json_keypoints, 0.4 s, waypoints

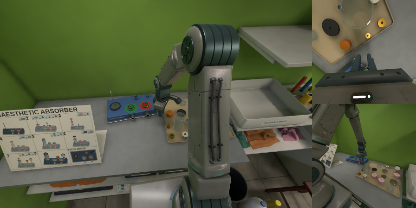R 510 32 88, 0 1 -100, -85 53 0, 19. Base. Camera 2 138 723, 67 -10 -73, -15 -99 0
{"arm": {"points": [509.4, 31.8, 208.3, 526.5, 22.1, 88.3, 493.3, 42.8, 88.3]}, "base": [0.0, 0.0, 0.000]}

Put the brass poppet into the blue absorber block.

{"arm": {"points": [461.8, -4.7, 185.6, 481.4, -8.5, 65.6, 443.3, 0.3, 65.5]}}
